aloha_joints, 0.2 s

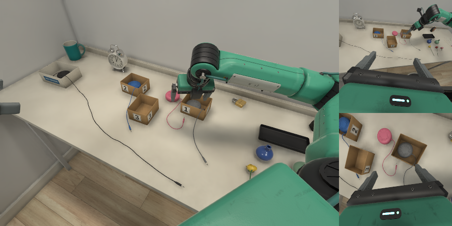R joints 60 66 -57 126 -118 93 76, 530 -342 917, 37 -10 -92, -38 -92 -5, 110. L joints 64 51 -38 120 -80 68 -7, 530 125 1117, 26 -81 -53, -95 -32 4, 110. Torso joints 559. Camera 125 -39 1351, 61 -33 -72, -48 -88 0
[1.118, 0.885, -0.664, 2.096, -1.396, 1.181, -0.116, 1.00, 1.055, 1.159, -0.994, 2.201, -2.053, 1.623, 1.330, 1.00, 0.559]

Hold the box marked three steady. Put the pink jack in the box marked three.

[1.118, 0.885, -0.664, 2.096, -1.396, 1.181, -0.116, 1.00, 1.099, 1.160, -1.061, 2.198, -2.070, 1.628, 1.364, 1.00, 0.559]
